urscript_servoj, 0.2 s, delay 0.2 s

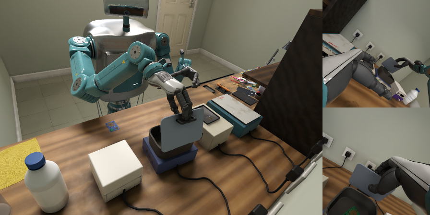R joints 91 15 -38 81 21 -78 43, 748 -130 1103, 49 15 -86, 87 -10 48, 31, tips 15 26 124, 21 74 125, 4 70 125. L joints 28 12 -5 140 37 -59 84, 515 91 1050, 31 -95 1, -95 -31 -4, 96, tips 15 12 123, 21 -106 124, 4 -106 125. Torso joints 184. Camera 1024 -445 1433, -61 51 -61, 57 81 12
servoj([1.5877, 0.2672, -0.6603, 1.4082, 0.3715, -1.3626, 0.7452]) # right
rq_move(173) # right
set_thumb([0.015, 0.026, 0.124]) # right
set_index([0.021, 0.074, 0.125]) # right
set_middle([0.004, 0.070, 0.125]) # right
servoj([0.4896, 0.2168, -0.0903, 2.4431, 0.6485, -1.0271, 1.4613]) # left
rq_move(0) # left
set_thumb([0.015, 0.012, 0.123]) # left
set_index([0.021, -0.106, 0.124]) # left
set_middle([0.004, -0.106, 0.125]) # left
set_torso([0.184])

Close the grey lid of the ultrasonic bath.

servoj([1.5398, 0.2942, -0.6622, 1.5216, 0.3410, -1.3896, 0.7822]) # right
rq_move(221) # right
set_thumb([0.016, 0.038, 0.121]) # right
set_index([0.021, 0.062, 0.123]) # right
set_middle([0.004, 0.066, 0.124]) # right
servoj([0.4897, 0.2163, -0.0906, 2.4432, 0.6473, -1.0275, 1.4616]) # left
